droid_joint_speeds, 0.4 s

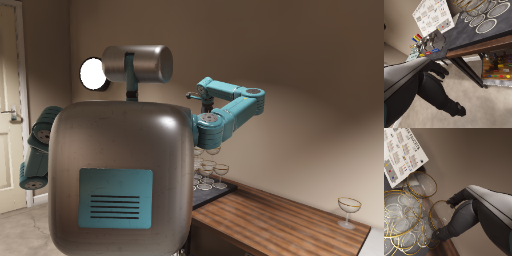R joints 120 45 -98 89 73 -82 64, 599 -287 353, 0 0 -100, 94 -35 0, 77, tips 15 2 125, 21 95 127, 4 92 126. L joints 39 35 -67 142 8 -108 74, 347 115 91, 0 0 -100, -100 0 0, 88, tips 15 5 124, 21 -98 125, 4 -98 125. Torso joints 311. Base. Camera -766 -152 555, 99 -4 -16, -4 -100 4

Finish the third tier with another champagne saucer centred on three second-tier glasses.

[-0.02, -0.03, 0.00, -0.03, 0.00, 0.02, -0.02, 0.35, 0.000, 0.000, 0.000, 0.000, 0.000, 0.000, 0.000, 0.000, 0.000, 0.00, 0.00, 0.00, 0.00, 0.00, 0.00, 0.00, 0.08, 0.000, 0.000, 0.000, 0.000, 0.000, 0.000, 0.000, 0.000, 0.000, 0.000, 0.000, 0.000, 0.000]
